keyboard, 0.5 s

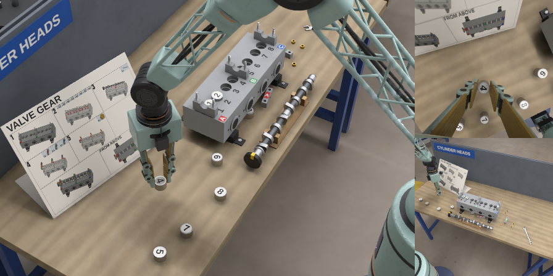R -135 1344 1078, -1 100 -1, 92 1 38, 33. Camera 1438, 0 74 67, 100 0 0

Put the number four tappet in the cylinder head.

> d35 r45 w59 q21 x9
